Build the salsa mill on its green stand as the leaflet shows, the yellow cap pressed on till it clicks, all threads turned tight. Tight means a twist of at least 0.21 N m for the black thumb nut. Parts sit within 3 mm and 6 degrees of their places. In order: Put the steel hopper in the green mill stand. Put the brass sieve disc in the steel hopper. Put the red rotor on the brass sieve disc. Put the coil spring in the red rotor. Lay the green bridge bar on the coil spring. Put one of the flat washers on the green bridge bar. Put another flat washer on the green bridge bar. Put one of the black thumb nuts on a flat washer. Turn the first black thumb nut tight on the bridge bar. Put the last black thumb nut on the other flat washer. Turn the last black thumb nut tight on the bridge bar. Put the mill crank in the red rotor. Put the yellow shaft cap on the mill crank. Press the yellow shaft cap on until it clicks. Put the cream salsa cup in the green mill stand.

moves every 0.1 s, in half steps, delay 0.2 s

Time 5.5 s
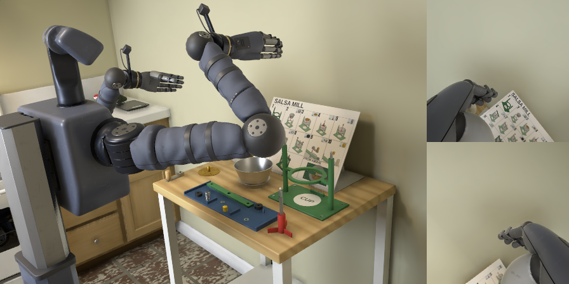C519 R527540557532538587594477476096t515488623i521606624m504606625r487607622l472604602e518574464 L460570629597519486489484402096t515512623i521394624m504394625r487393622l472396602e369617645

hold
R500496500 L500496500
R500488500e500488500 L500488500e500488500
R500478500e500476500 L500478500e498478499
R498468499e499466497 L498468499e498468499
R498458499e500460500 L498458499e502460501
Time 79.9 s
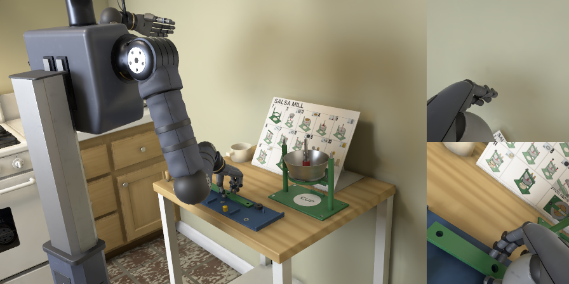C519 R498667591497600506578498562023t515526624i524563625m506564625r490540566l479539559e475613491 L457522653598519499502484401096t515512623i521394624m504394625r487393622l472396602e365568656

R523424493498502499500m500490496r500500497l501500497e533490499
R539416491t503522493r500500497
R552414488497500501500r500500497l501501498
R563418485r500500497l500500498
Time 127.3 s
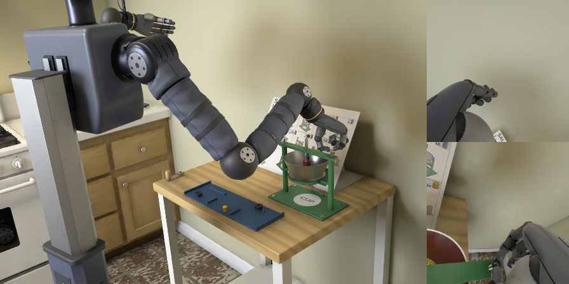C519 R580624553500600500600500507003t517533607i518558608m507543568r490542560l479540555e505599492 L457522653598519499502484401096t515512623i521394624m504394625r487393622l472396602e364568656

R500514500
R500508500
R500504500
hold
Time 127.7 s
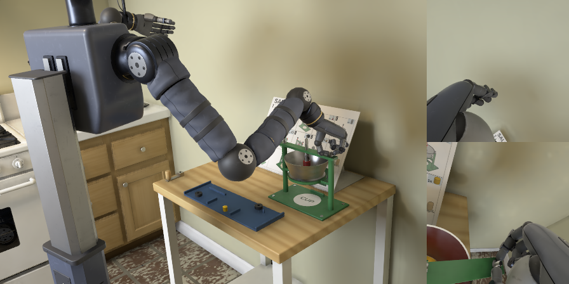C519 R580627553500600500600500507003t517533607i518558608m507543568r490542560l479540555e504600492 L457522653598519499502484401096t515512623i521394624m504394625r487393622l472396602e364568656

hold
Rt500501499i500498499
Ri500499500
Rt500499500i500501500
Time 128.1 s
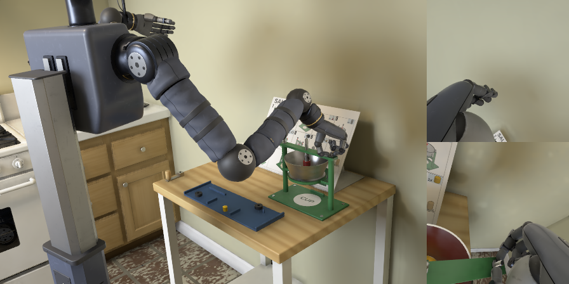C519 R580627553500600500600500507003t517533607i518558608m507543568r490542560l479540555e504600492 L457522653598519499502484401096t515512623i521394624m504394625r487393622l472396602e364568656

Rt500497501i500502500
Rt500496500i500504500
Rt500494501i499508500m500500502r500500502l500500502
Rm500500504l500499503
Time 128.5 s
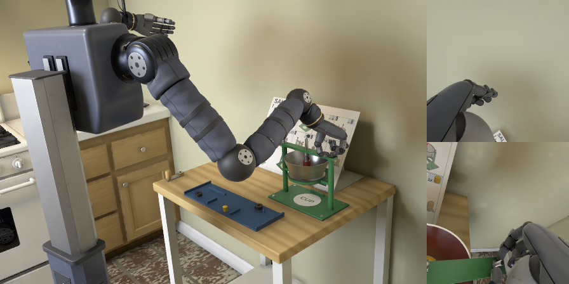C519 R580627553500600500600500507006t517531607i518560608m507543568r490542560l479540555e504600492 L457522653598519499502484401096t515512623i521394624m504394625r487393622l472396602e364568656

Rt500498500i499504500m500500505l500499504
R500496500t500499499m500500504r500500502
R500482500
R500466500r499500502l500500501
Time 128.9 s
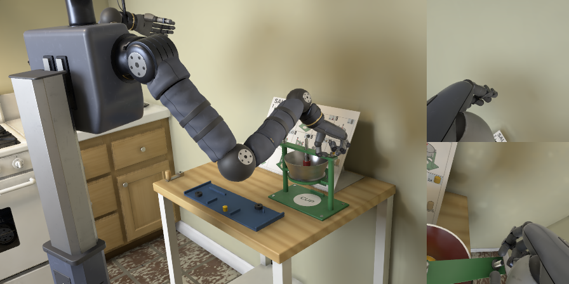C519 R580627553500600500600500507013t517527607i517566608m507543573r490542563l479539558e504600492 L457522653598519499502484401096t515512623i521394624m504394625r487393622l472396602e364568656

R500466500m500500501
R500474500t500501500r500499501
Rr500499501
hold
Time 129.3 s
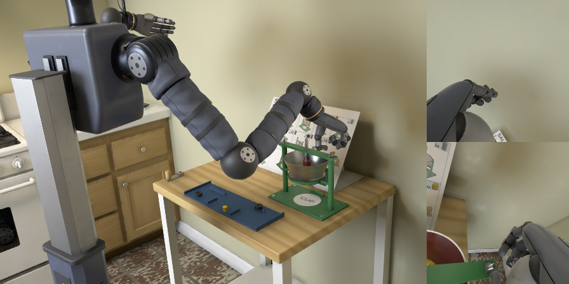C519 R580620553501600500600499507013t517527606i517566608m507543574r490541565l478539559e506598492 L457522653598519499502484401096t515512623i521394624m504394625r487393622l472396602e364568656

Rr500499501
R500500500
Rr500500501
Rt501497504i500504505m499500504
Rt501487514i500516515m499502521
Rt500475518i503530517m498522542
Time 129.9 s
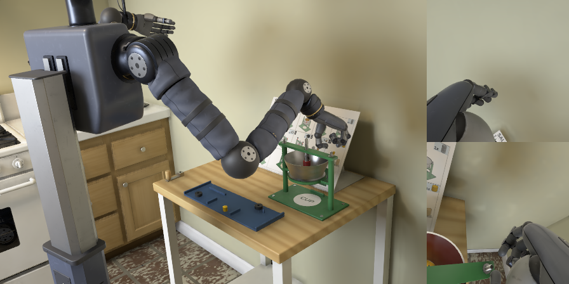C519 R580620553500600500600500507015t518526608i517569611m506543576r490540566l478539559e506598492 L457522653598519499502484401096t515512623i521394624m504394625r487393622l472396602e364568656

Rt499467513i504530511m500555545
Rt500473504i505522502m501554530
Rt498485499i505509499m502542510
Rt498493498i503504499m501519500
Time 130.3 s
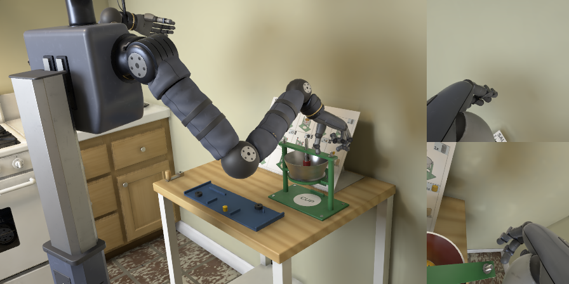C519 R580620553500600500600500507085t517494625i521602625m505587625r490540566l478539559e506598492 L457522653598519499502484401096t515512623i521394624m504394625r487393622l472396602e364568656

hold
hold
hold
Re504496493
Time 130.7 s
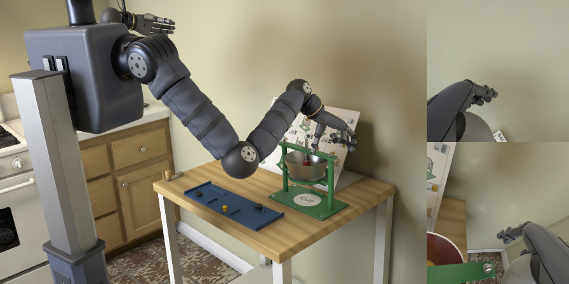C519 R580620553500600500600500507096t516488623i524605624m506606625r490540566l478539559e506598492 L457522653598519499502484401096t515512623i521394624m504394625r487393622l472396602e364568656

Re516480477
Re529462461
Re533450457
Re534446460
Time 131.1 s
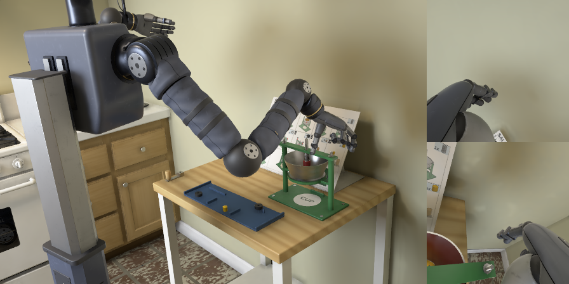C519 R580620553501600500600500507096t515488623i524605624m506606625r490540566l478539559e510594488 L457522653598519499502484401096t515512623i521394624m504394625r487393622l472396602e364568656

Re534442464
Re533442469
Re526450476
hold
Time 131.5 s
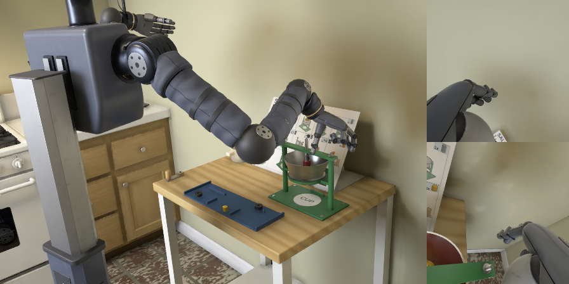C519 R580620553500600500600500507096t515487623i524605624m506606625r490540566l478539559e517582480 L457522653598519499502484401096t515512623i521394624m504394625r487393622l472396602e364568656

hold
hold
hold
R484484492500492500500t500513502i500492501m500492500
R466470486500484500500t500517502i500488501m500488500
